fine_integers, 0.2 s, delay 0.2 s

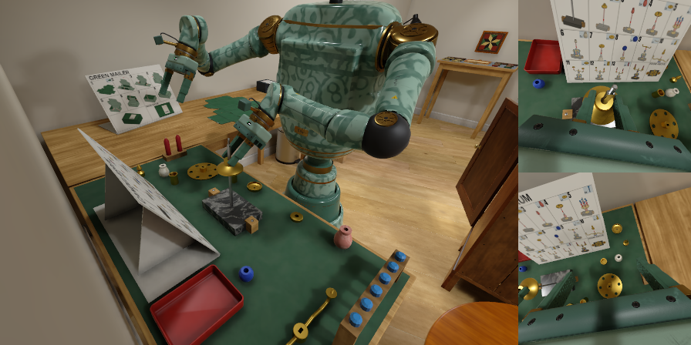R 472 -295 311, 51 1 -86, 0 -100 -1, 110. L 471 3 202, 69 -18 -70, -25 -97 0, 31. Base. Camera 830 487 546, -59 -60 -54, -73 69 3
47174,-29476,31147,-30183,100,-8233,11000,47070,305,20246,27907,-3568,11631,3122,0,0,0

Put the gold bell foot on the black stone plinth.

47163,-29463,31155,-30184,100,-8237,11000,46914,357,11113,27883,-3598,11628,2137,4,-19,-2
